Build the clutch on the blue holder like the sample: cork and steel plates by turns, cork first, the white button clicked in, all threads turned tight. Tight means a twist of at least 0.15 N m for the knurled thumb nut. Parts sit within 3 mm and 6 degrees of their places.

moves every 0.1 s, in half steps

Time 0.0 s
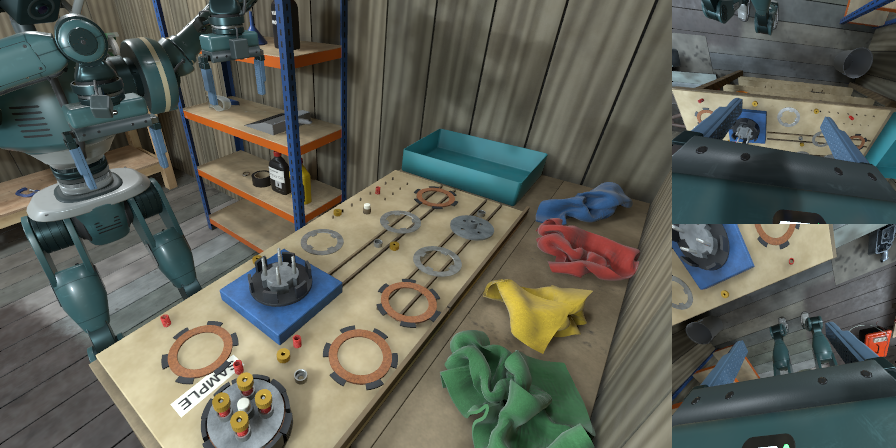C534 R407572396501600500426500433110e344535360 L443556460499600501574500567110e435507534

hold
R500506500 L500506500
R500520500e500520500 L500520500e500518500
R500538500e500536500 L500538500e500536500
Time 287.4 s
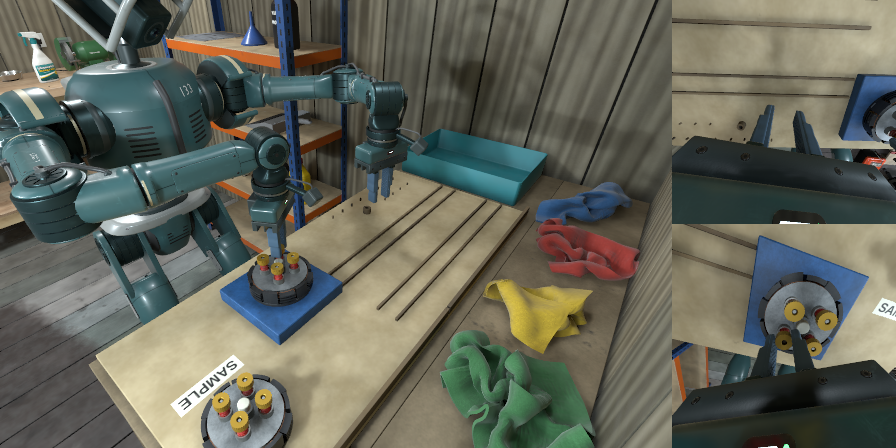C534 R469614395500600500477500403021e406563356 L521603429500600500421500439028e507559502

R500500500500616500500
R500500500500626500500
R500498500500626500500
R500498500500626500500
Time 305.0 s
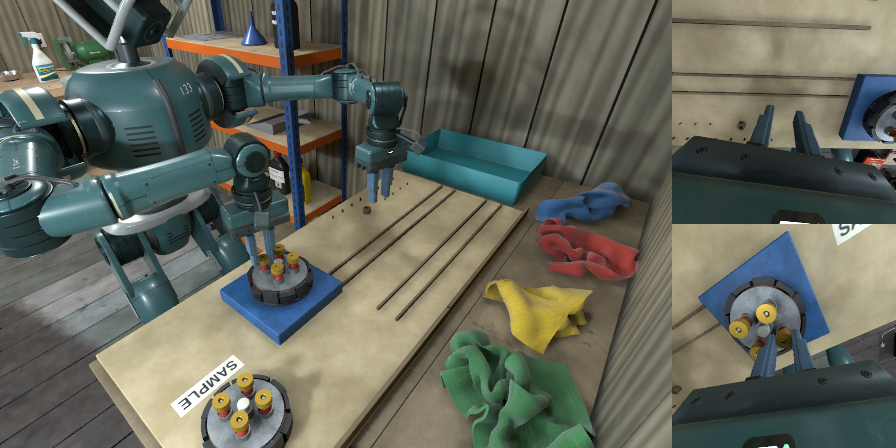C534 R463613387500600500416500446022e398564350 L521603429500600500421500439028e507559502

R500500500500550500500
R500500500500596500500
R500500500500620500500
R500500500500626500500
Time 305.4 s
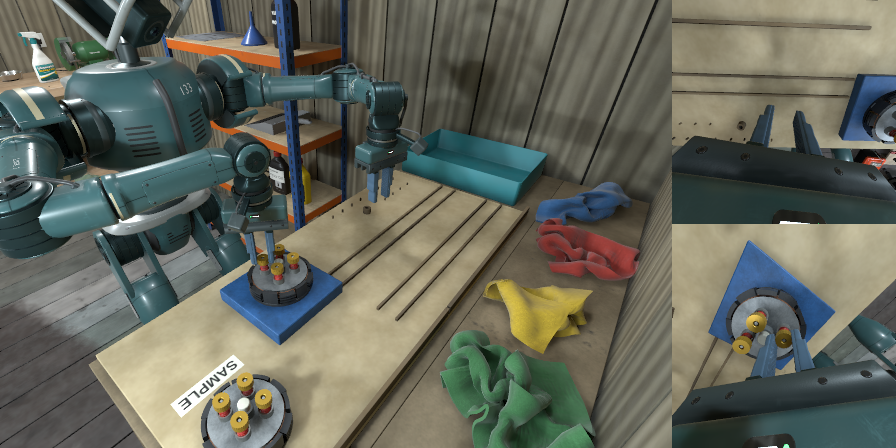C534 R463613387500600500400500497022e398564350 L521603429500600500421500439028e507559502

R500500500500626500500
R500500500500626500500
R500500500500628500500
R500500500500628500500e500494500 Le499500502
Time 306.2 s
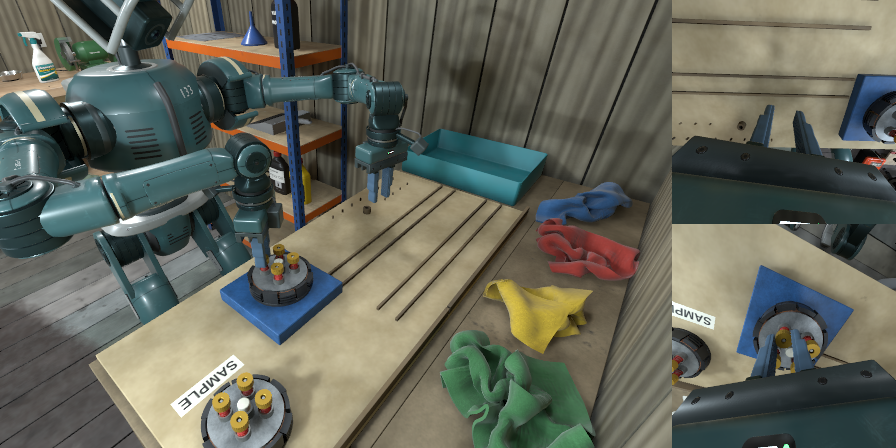C534 R463613387500600500519500598021e398564350 L521603429500600500421500439028e506559502

R500500500500628500500
R500500500500628500500
R500500500498628499500
R500500500499628502500
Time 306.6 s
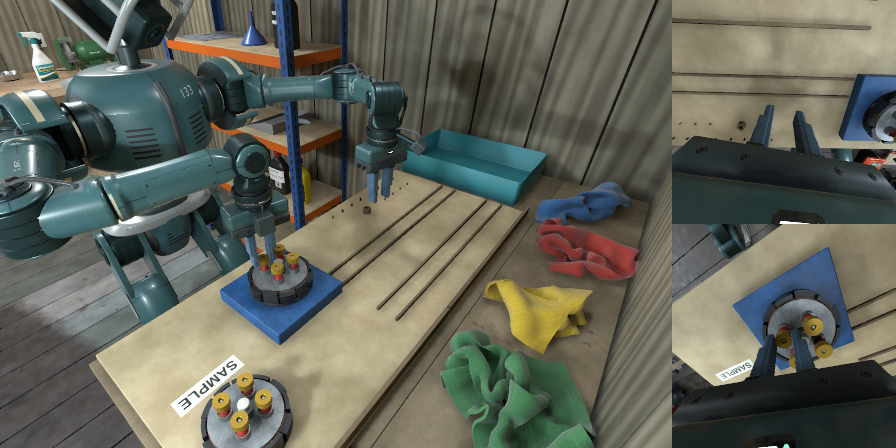C534 R463613387501600500588499547022e398565350 L521603429500600500421500439028e506559502

R500500500499628502500
R500500500500620500500
R500500500500580500500
R500500500500534500500
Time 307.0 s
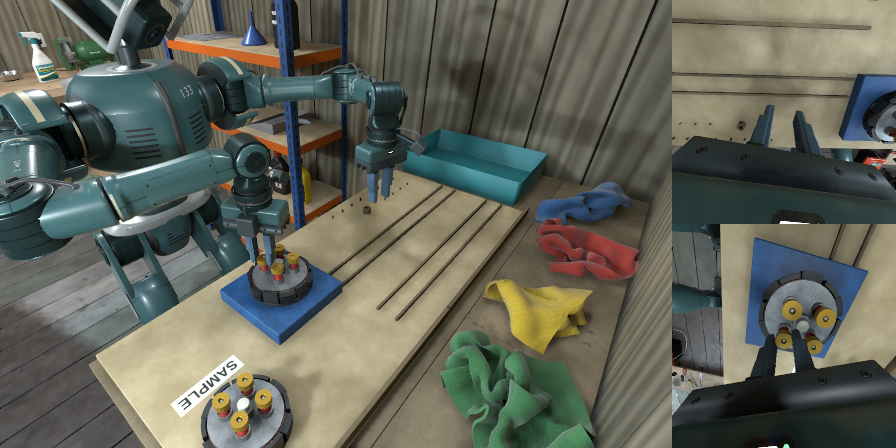C534 R463613387500600500596500472021e398565350 L521603429500600500421500439028e506559502

hold
hold
R500500500500524500500
R500500500500544500500
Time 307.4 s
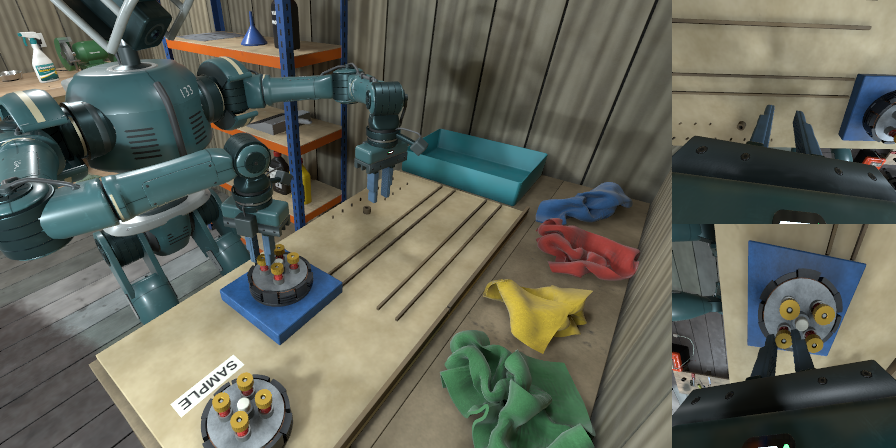C534 R463613387500600500594500465021e398565350 L521603429500600500421500439028e506559502

R500500500500538500500
hold
R500500500500506500500
hold
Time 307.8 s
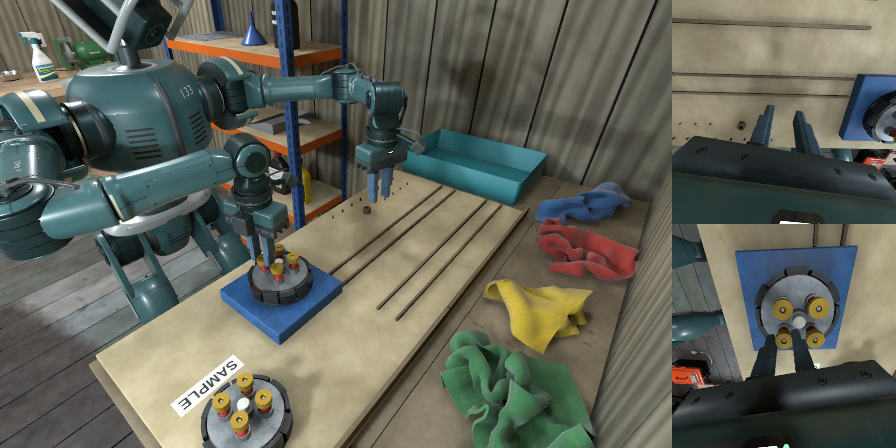C534 R463613387501600500587500451022e398565350 L521603429500600500421500439028e507559502

hold
R500500500500502500510
R500500500500502500508
hold
hold
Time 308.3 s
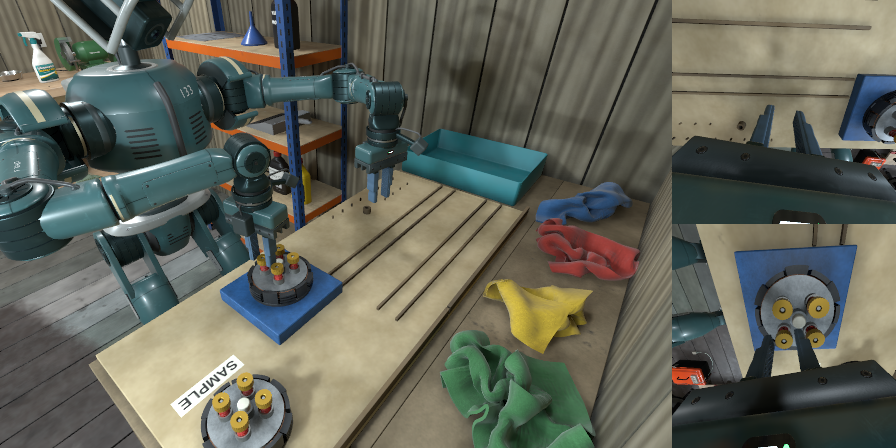C534 R463613387501600500587500450030e398565350 L521603429500600500421500439028e506559502

R500498500500494500500
R500486500500452500500
R500476500500408500500
R500482500500384500500
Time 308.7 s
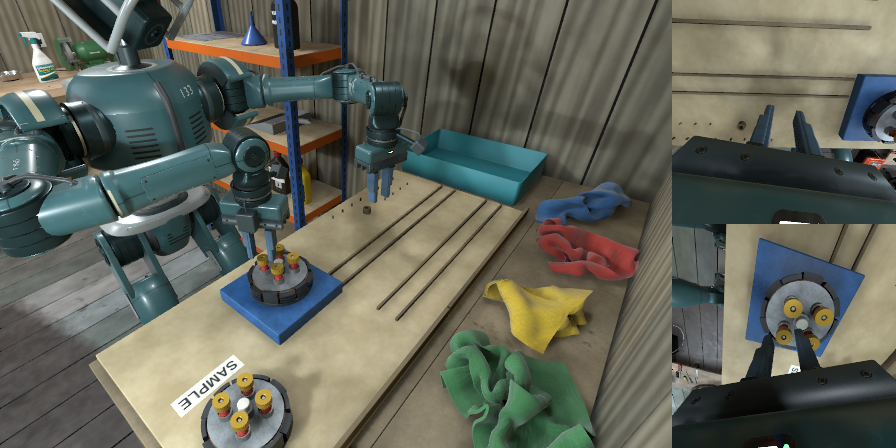C534 R463610387500600500599500490030e398564350 L521603429500600500421500439028e507559502

R503492499500378500500
R508498495500376500500
R512500488500378500500
R517500484500378500500
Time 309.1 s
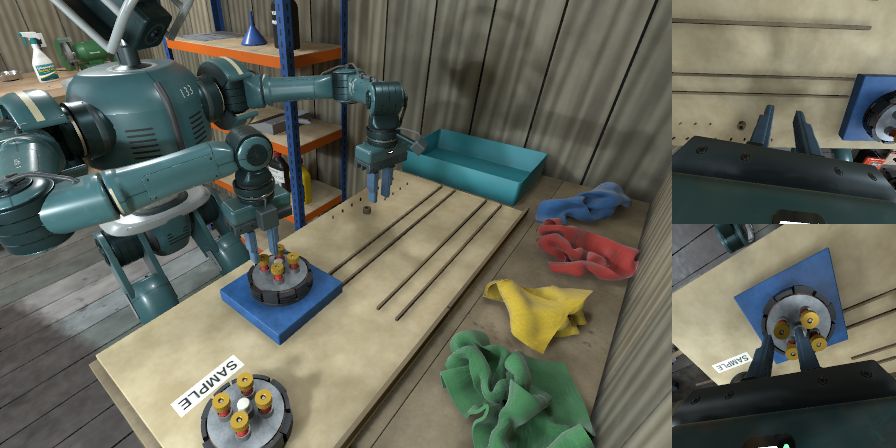C534 R464610386500600500572500570030e399563350 L521603429500600500421500439028e507559502

R520500482500378500500
R524500480500378500500
R523502479502376501500
R519500484503376499500
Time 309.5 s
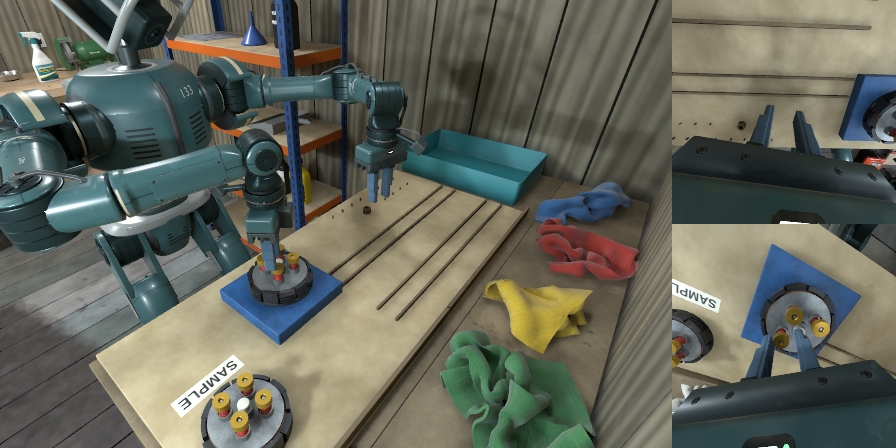C534 R469610382500600500493500600030e401563352 L521603429500600500421500439028e507559502

R513500490501378498500
R509500494501378498500
R502502497500378500500
R500506500500378500500
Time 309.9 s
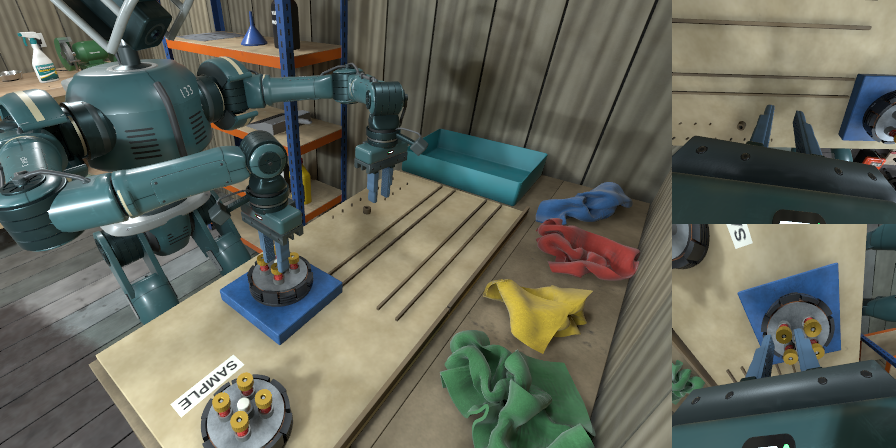C534 R470610380500600500419500559030e402563352 L521603429500600500421500439028e507559502

R500510500500376500500
R500512500501378498500
R500512500501378498500
R500512500500378500500
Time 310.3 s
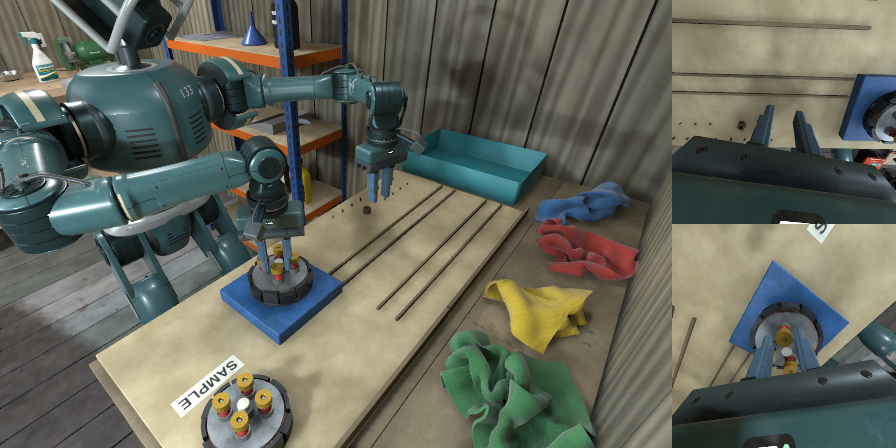C534 R471613381501600500403501476030e401564352 L521603429500600500421500439028e507559502

R500508500500384500470
R500504500500426500500
R498502499500470500500
R500500500
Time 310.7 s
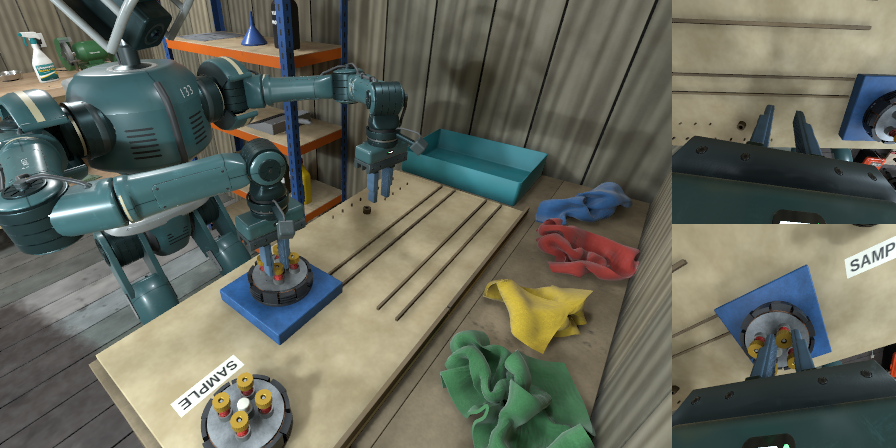C534 R471613381501600500423500436022e401564352 L521603429500600500421500439028e507559502

R500500500500508500500
R500500500500552500500
R500500500500596500500
R500500500500620500500
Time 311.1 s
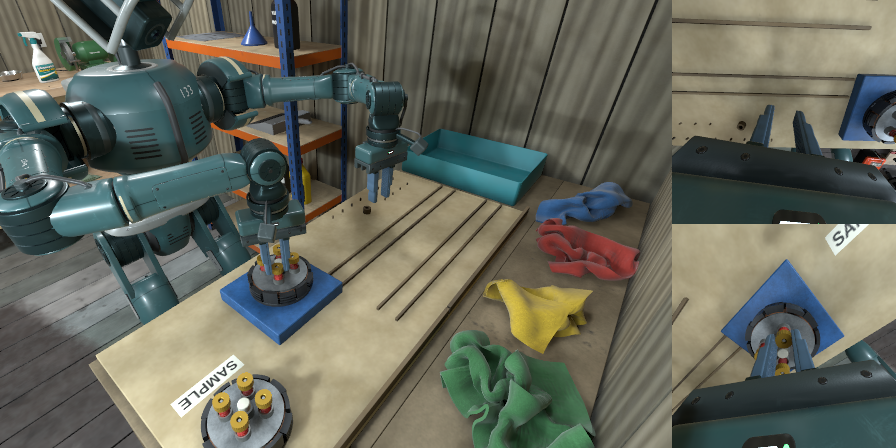C534 R471613381501600500406501466022e401565352 L521603429500600500421500439028e507559502

R500500500499626502500
R500500500499626502500
R500500500500626500500
R500500500500626500500
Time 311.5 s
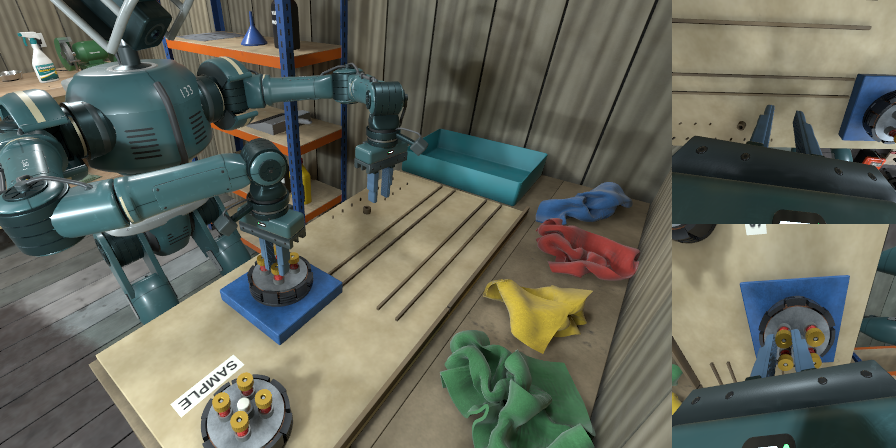C534 R471613381501600500421500561022e401565352 L521603429500600500421500439028e506559502

R500500500500626500500
R500500500500626500500
R500500500499626502500
R500500500499626502500e502492501
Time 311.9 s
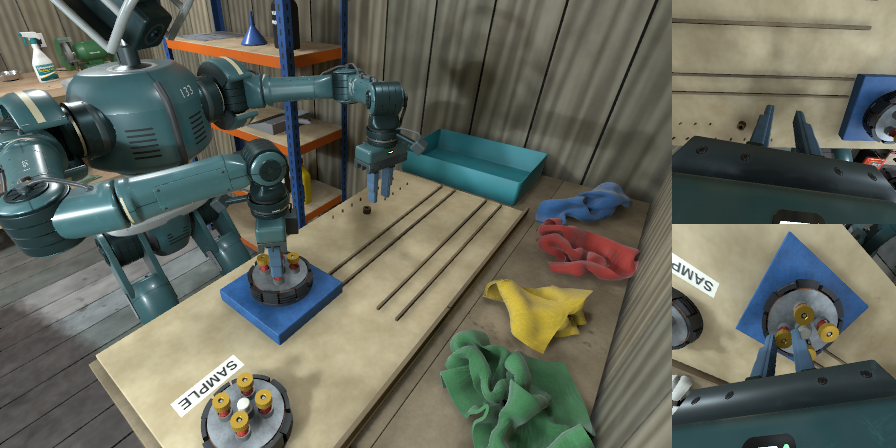C534 R471613380500600500498500600022e401566352 L521603429500600500421500439028e507559502

R500500500500628500500
R500500500500628500500
R500500500500628500500
R500500500499626502500
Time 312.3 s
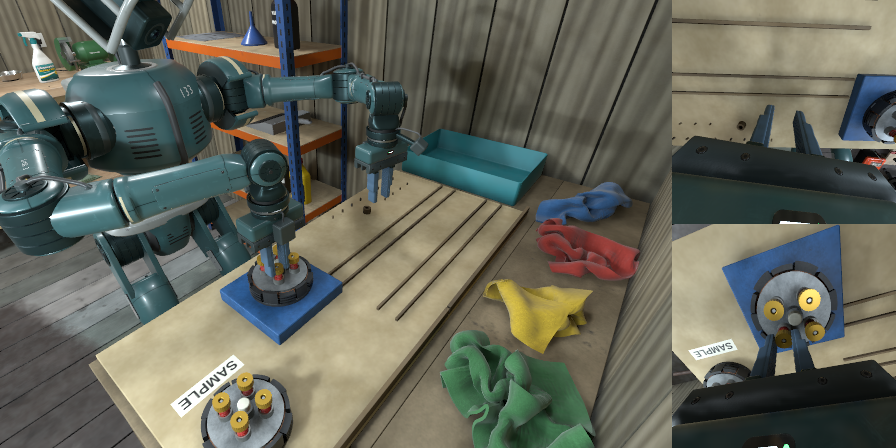C534 R471613380500600501569499572022e401565352 L521603429500600500421500439028e507559502

R500500500499626502500
R500500500499628502500
R499500502498620499500
R500500500498578499500
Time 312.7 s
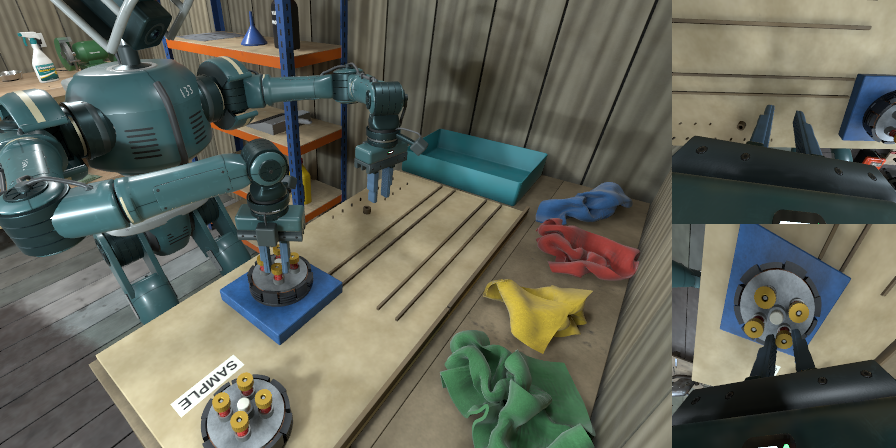C534 R471613381501600500599499487022e401565352 L521603429500600500421500439028e506559502

R500500500500534500500
hold
hold
R498500499500526500500
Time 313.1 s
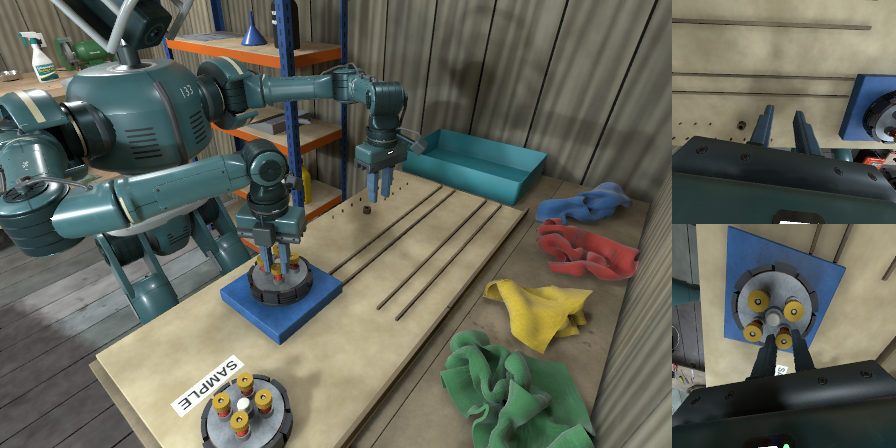C534 R471613381501600500598499479022e401565352 L521603429500600500421500439028e506559502

R498500499499546502500
R498500499499536502500
hold
R500500500500504500500
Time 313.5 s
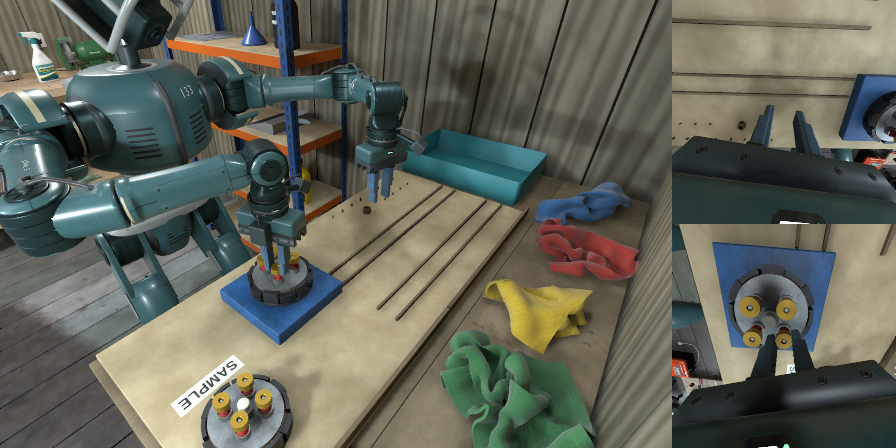C534 R471613381500600500592500460021e401565352 L521603429500600500421500439028e506559502

hold
R500500500500502500510
R500500500500502500509
hold
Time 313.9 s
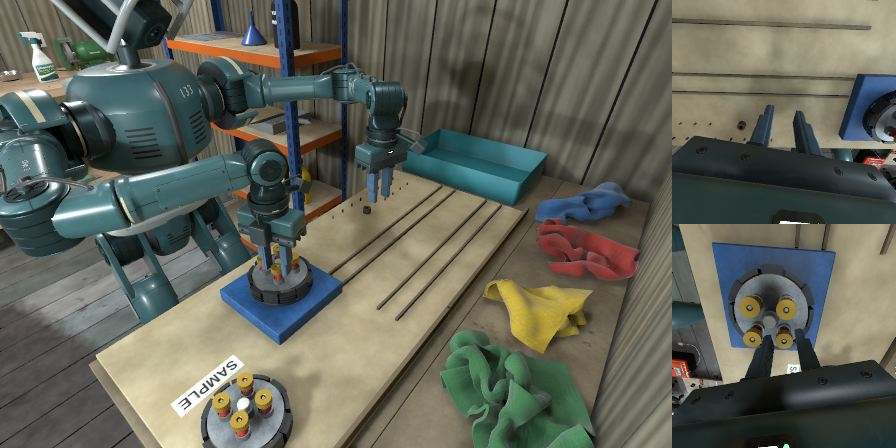C534 R471614380500600500591500459031e401565352 L521603429500600500421500439028e506559502

hold
R500498500500494500500
R500486500500456500500
R500476500500412500500
R500480500502388501500
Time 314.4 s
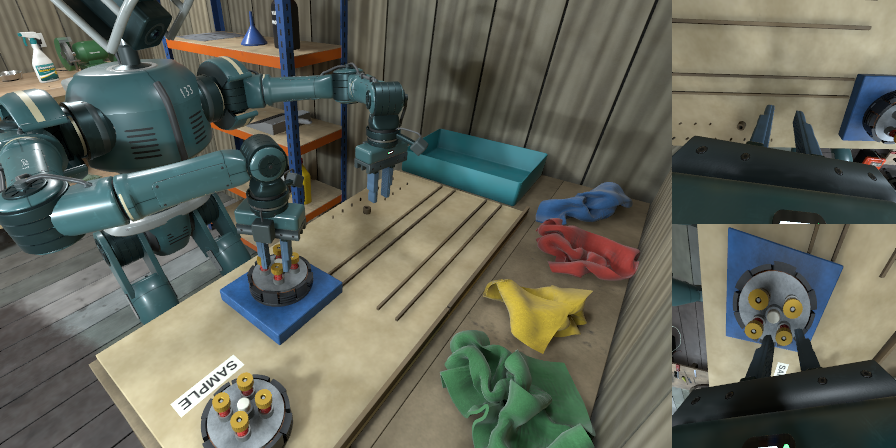C534 R471611380500600500599500488030e401564352 L521603429500600500421500439028e507559502

R500492504502384501500
R500500512501386498500
R498500522501384498500
R496500533500384500500
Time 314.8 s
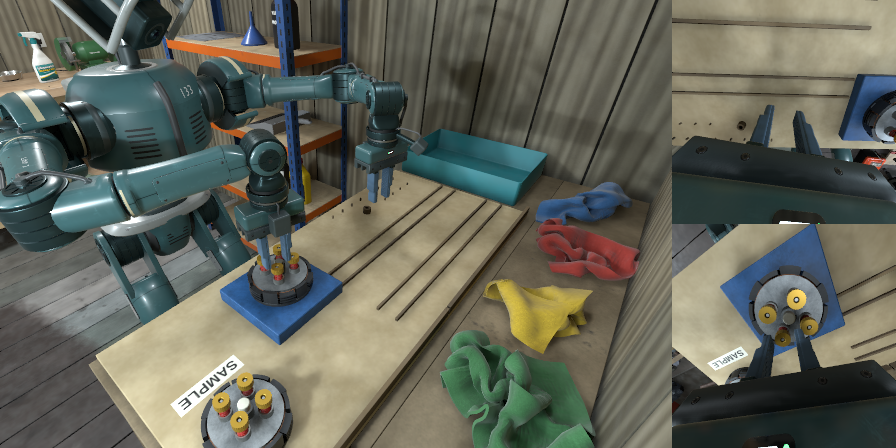C534 R470610383500600500576499565030e402564353 L521603429500600500421500439028e507559502

R498500541500384500500
R499500544500384500500
R498500541500386500500
R497500536500384500500
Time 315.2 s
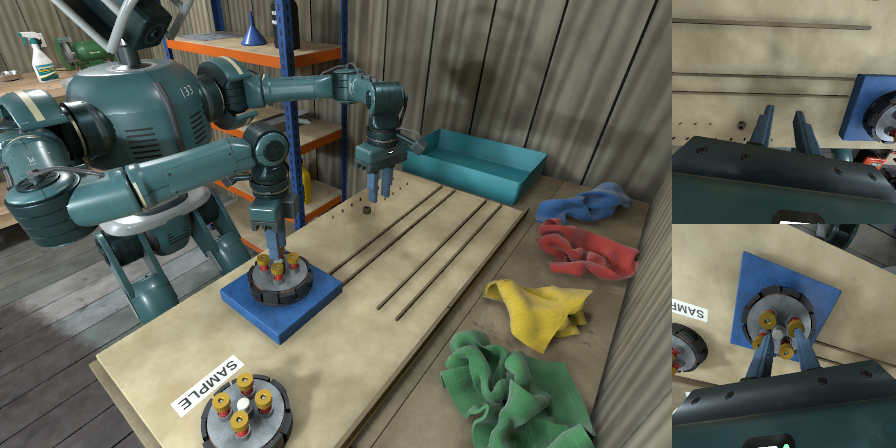C534 R470610391500600500504500600030e405563355 L521603429500600500421500439028e507559502

R498500527503384499500
R499500513503384499500
R500502504500384500500
R499506502500386500500
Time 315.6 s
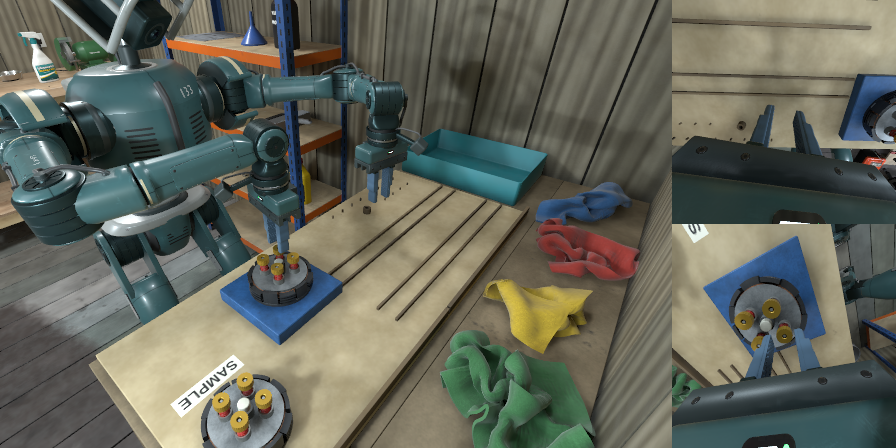C534 R469610395500600500430500571030e406563356 L521603429500600500421500439028e507559502

R500510500500384500500
R500512500502384501500
R500512500500384500500
R500510500500386500500
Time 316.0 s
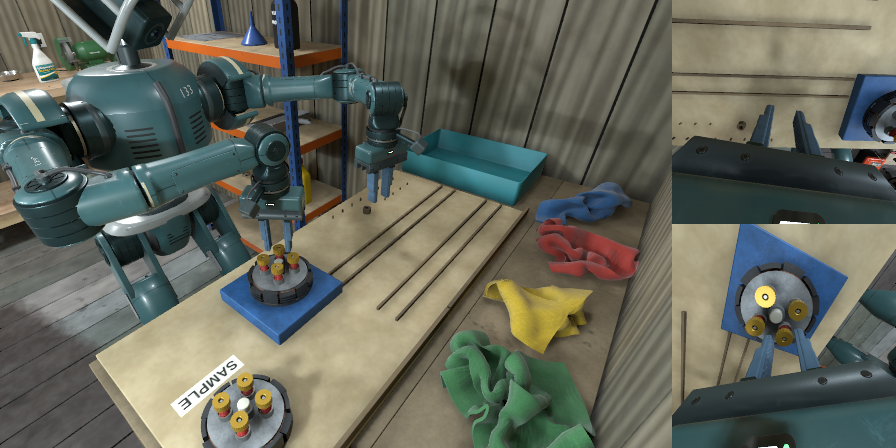C534 R469612395500600500400500497030e406564356 L521603429500600500421500439028e507559502

R500508500500392500470
R500504500502430501500
R500502500500472500500
hold
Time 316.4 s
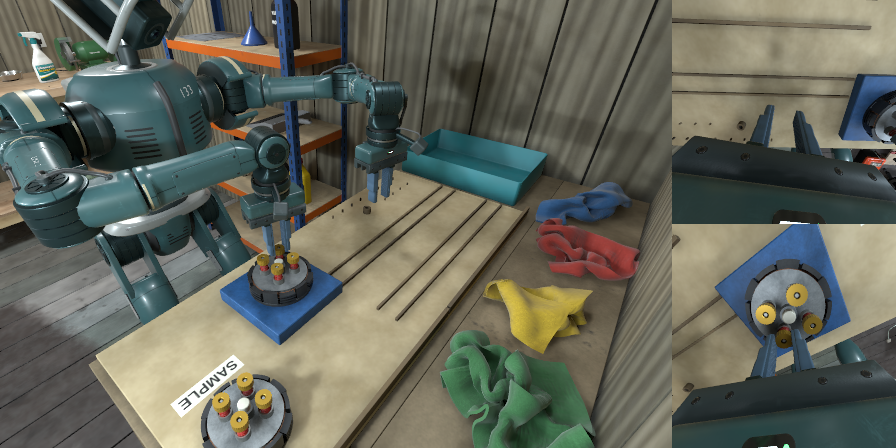C534 R469613395500600500415500448021e406565356 L521603429500600500421500439028e507559502

R500500500500508500500
R500500500500550500500
R500500500500596500500
R500500500500622500500
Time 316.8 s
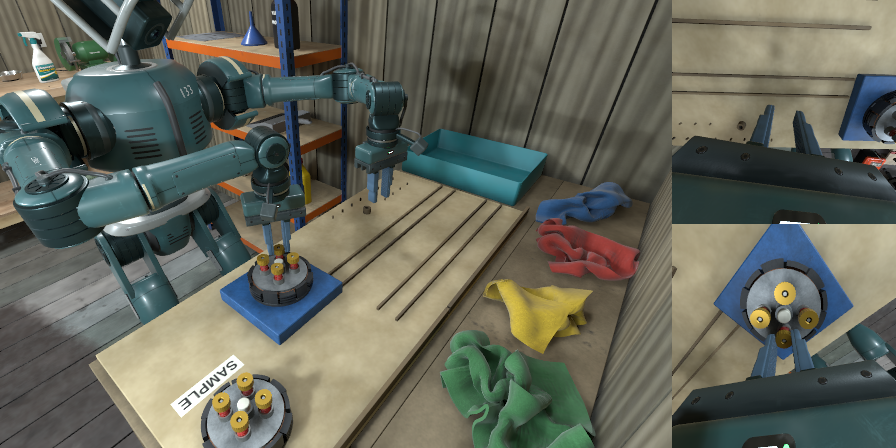C534 R469613395500600500402500479021e406565356 L521603429500600500421500439028e506559502

R500500500500624500500
R500500500500626500500
R500500500500626500500
R500500500500628500500
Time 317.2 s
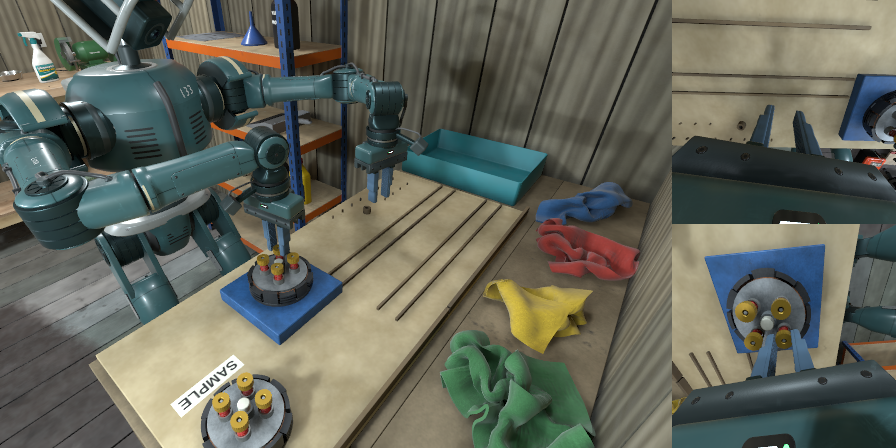C534 R469613395500600500422500563021e406565356 L521603429500600500421500439028e506559502

R500500500499626502500
R500500500499626502500
R500500500499626502500
R500500500498628499500
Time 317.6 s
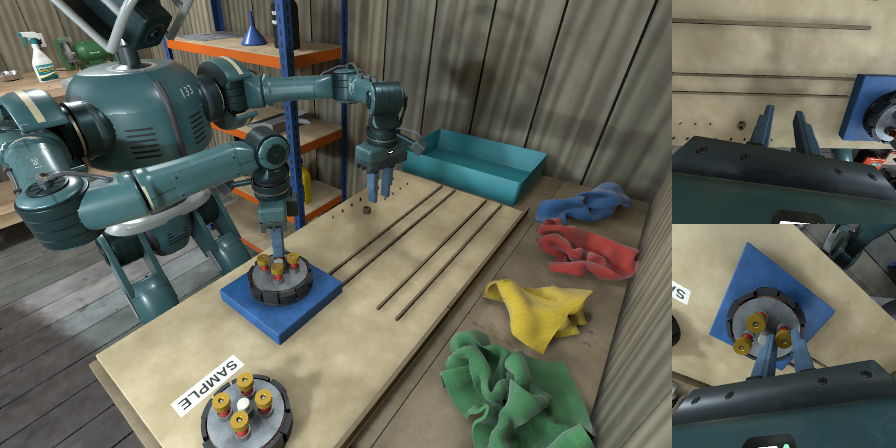C534 R469613395500600501488499599021e406566356 L521603429500600500421500439028e506559502

R500500500498628499500
R500500500499628502500
R500500500499628502500
R501500498500628500500
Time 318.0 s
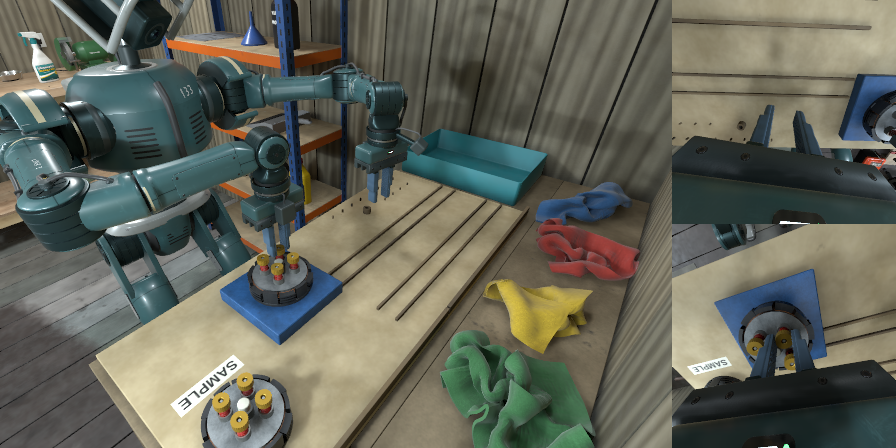C534 R469613395500600500577500563022e406566356 L521603429500600500421500439028e506559502

R501500498500628500500
R500500500500628500500
R500500500499620502500
R500500500499580502500
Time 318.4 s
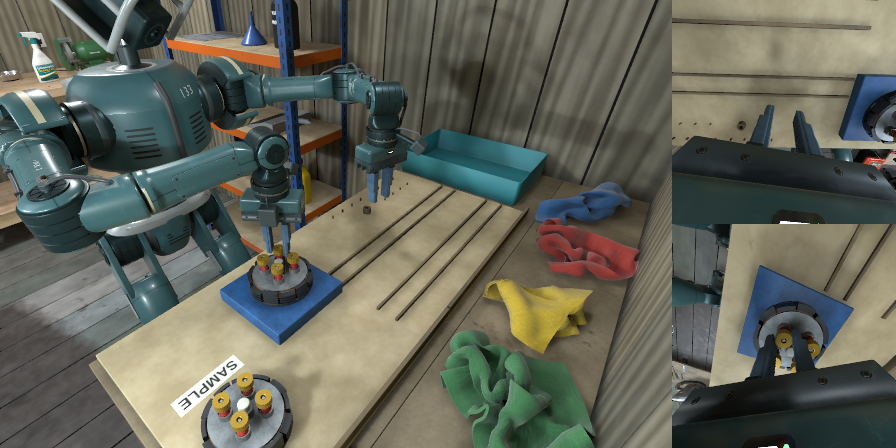C534 R469613395500600500600500491022e406567356 L521603429500600500421500439028e507559502

R500500500500534500500
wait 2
R502500501500502500510
R502500501500502500507
hold
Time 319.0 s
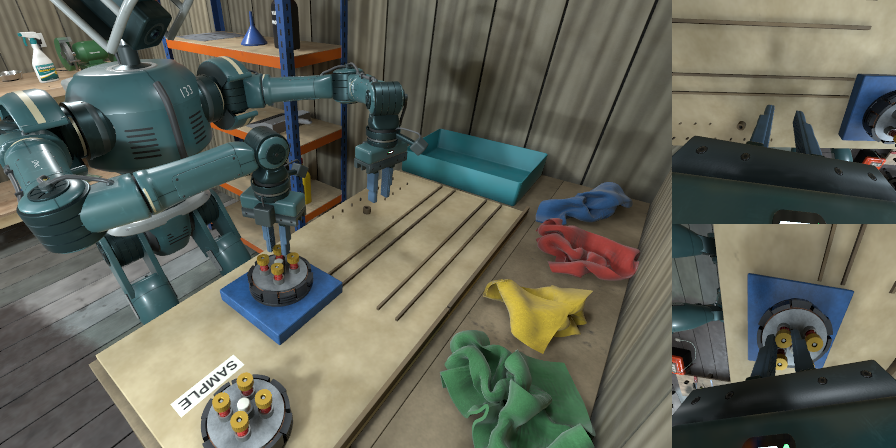C534 R469613395500600500595500467021e406567356 L521603429500600500421500439028e506559502

hold
hold
hold
R498494499500500500512
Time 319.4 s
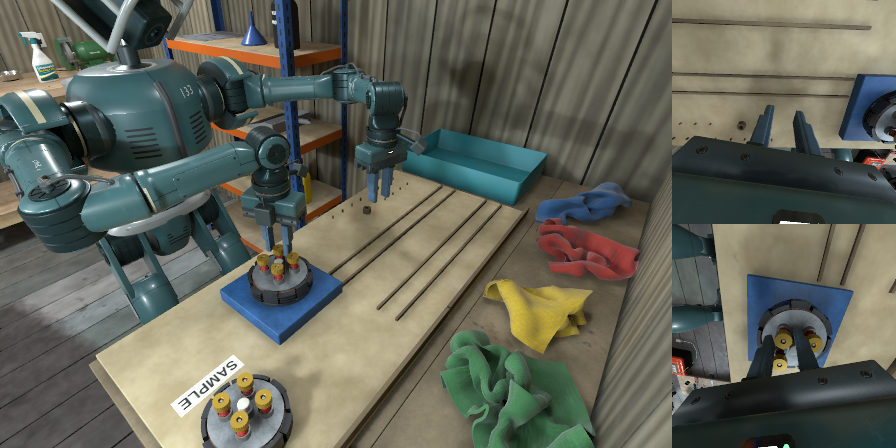C534 R470613395500600500594500467028e406567356 L521603429500600500421500439028e506559502

R496462500500498500500
R489426503500490500500
R471410508500464500500e486444489
R451422515500438500500e474440482
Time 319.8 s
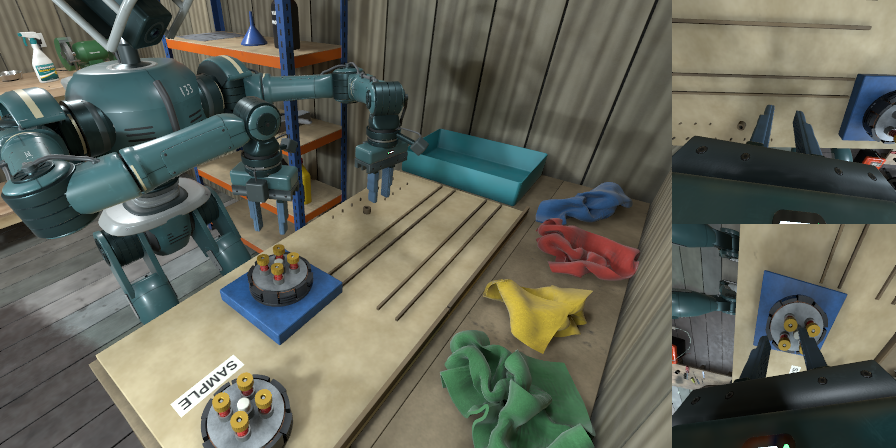C534 R467601396500600500597500477040e405560355 L521603429500600500421500439028e506559502

R438442516500430500500e462442477
R436462517500440500500e465458481
R458478512500464500500e477476488
hold
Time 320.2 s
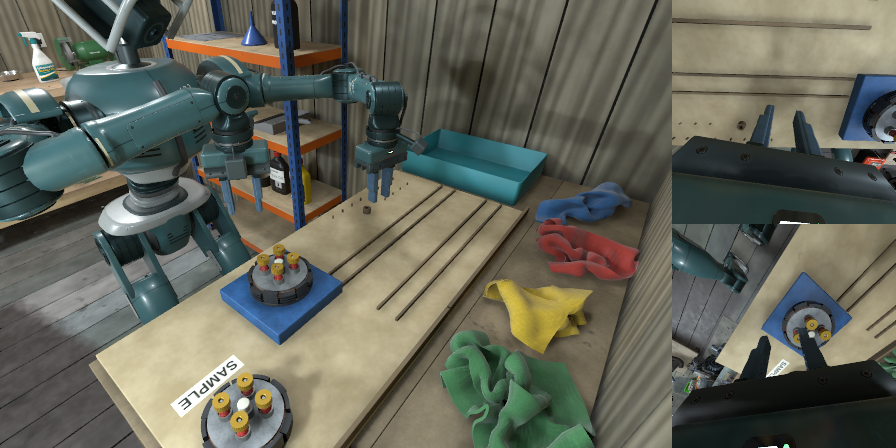C534 R455592399501600500598499518040e398551351 L521603429500600500421500439028e506559502

hold
hold
hold
hold
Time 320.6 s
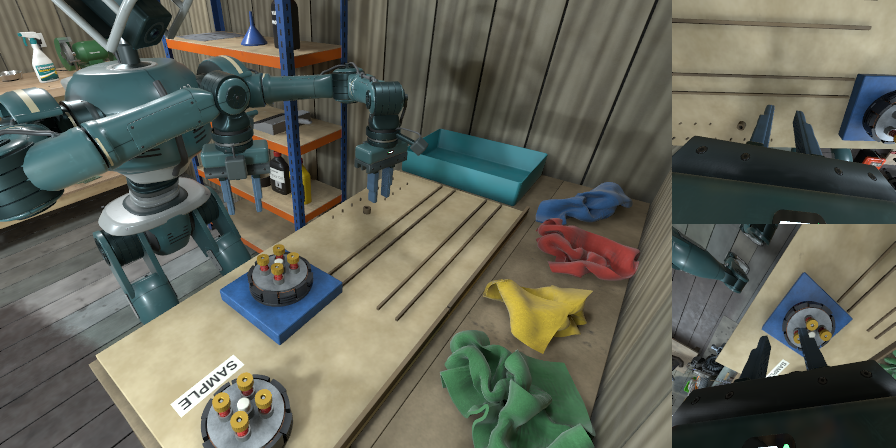C534 R455592399501600500598499518040e398551351 L521603429500600500421500439028e507559502

hold
hold
hold
hold
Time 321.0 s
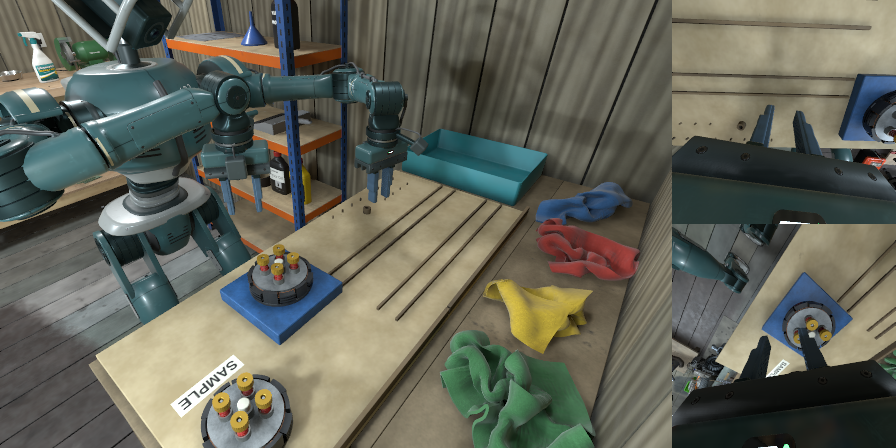C534 R455592399500600500598499518040e398551351 L521603429500600500421500439028e507559502

hold
hold
hold
hold
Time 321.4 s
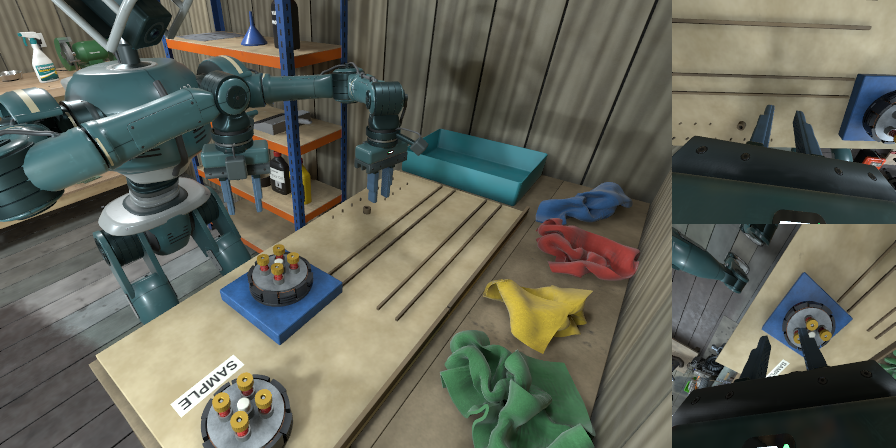C534 R455592399500600500598499518040e398551351 L521603429500600500421500439028e506559502

done
